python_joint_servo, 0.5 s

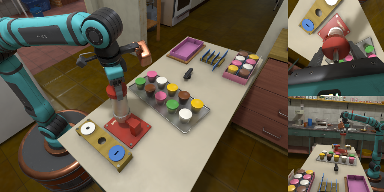R joints -5 -2 83 0 99 -42, 620 48 232, 0 0 -100, -73 68 0, 73. Base. Camera 898 -290 642, -31 61 -73, 91 41 -4
arm.servo_j([-0.085, -0.035, 1.446, 0.004, 1.727, -0.734])
arm.gripper.move(0.073)
base.move(0.000, 0.000, 0.000)

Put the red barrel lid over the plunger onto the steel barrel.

arm.servo_j([-0.086, -0.036, 1.449, 0.001, 1.724, 0.509])
arm.gripper.move(0.070)
